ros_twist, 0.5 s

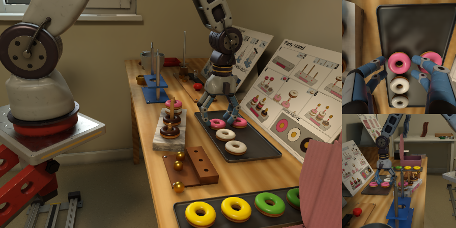R 692 -305 38, 0 0 -100, 77 -64 0, 56, tips 18 -36 146, 18 36 146, -18 36 146, -18 -36 146. Base. Camera -20 -662 402, 72 56 -41, 62 -79 2

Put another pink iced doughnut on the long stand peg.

twist: {linear: {x: 0.001, y: 0.000, z: -0.024}, angular: {x: -0.01, y: 0.00, z: -0.01}}
gripper: {position: 0.043}
thumb: {thumb_x: 0.000, thumb_y: 0.009, thumb_z: 0.000}
index: {index_x: 0.000, index_y: -0.007, index_z: 0.000}
middle: {middle_x: 0.000, middle_y: -0.017, middle_z: 0.000}
ring: {ring_x: 0.000, ring_y: 0.010, ring_z: 0.002}
cmd_vel: {linear: {x: 0.000, y: 0.000}, angular: {z: 0.000}}
